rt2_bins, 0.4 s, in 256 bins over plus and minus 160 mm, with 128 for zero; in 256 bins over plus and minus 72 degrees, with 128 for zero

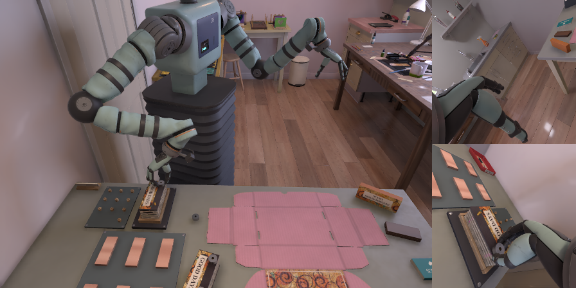R 68 -426 899, 0 0 -100, -74 -67 1, 19, tips 13 23 104, 20 55 105, 6 55 105. L 525 183 1115, 0 0 -100, -100 0 0, 81, tips 13 10 103, 18 -89 104, 3 -90 105. Base. Camera 525 -971 1519, -34 75 -57, 92 40 -3

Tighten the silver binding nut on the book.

0 128 128 128 128 128 83 249 129 136 126 127 124 127 127 126 127 128 128 128 128 128 128 0 128 128 128 128 128 128 128 128 128 128 128 128
